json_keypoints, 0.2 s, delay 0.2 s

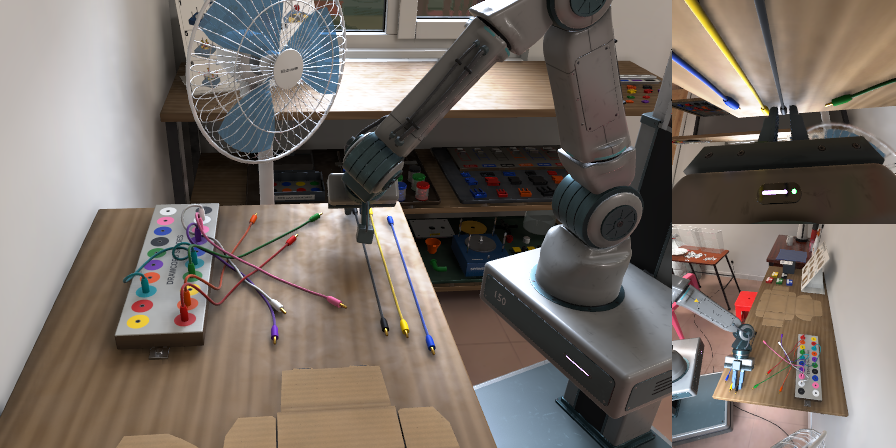R 408 -214 17, -24 -66 -71, 94 -34 0, 15. Camera 869 646 545, -38 -78 -50, -90 43 2
{"arm": {"points": [437.2, -134.5, 102.1, 391.7, -207.9, 17.0, 424.9, -219.9, 16.9]}}

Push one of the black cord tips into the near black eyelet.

{"arm": {"points": [436.3, -134.6, 98.1, 398.7, -210.5, 12.5, 417.7, -217.4, 12.6]}}
